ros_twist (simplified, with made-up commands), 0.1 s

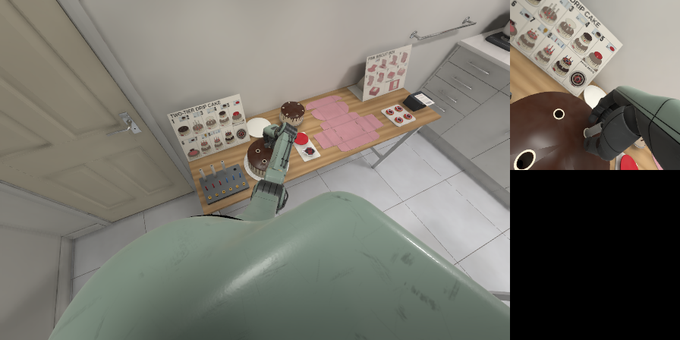R 497 -567 911, 1 -8 -100, 94 -34 3, 30, tips 19 31 149, 31 80 150, 8 81 150, -14 48 79. Base. Head -44 60. Camera 78 -46 1751, 36 -34 -87, -69 -72 0

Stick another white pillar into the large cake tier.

twist: {linear: {x: 0.001, y: -0.002, z: 0.028}, angular: {x: 0.00, y: 0.00, z: 0.00}}
gripper: {position: 0.031}
thumb: {thumb_x: 0.000, thumb_y: 0.000, thumb_z: 0.000}
index: {index_x: 0.000, index_y: 0.000, index_z: 0.000}
middle: {middle_x: 0.000, middle_y: 0.000, middle_z: 0.000}
ring: {ring_x: 0.000, ring_y: 0.000, ring_z: 0.000}
cmd_vel: {linear: {x: 0.000, y: 0.000}, angular: {z: 0.00}}
head: {pan: 0.00, tilt: 0.00}
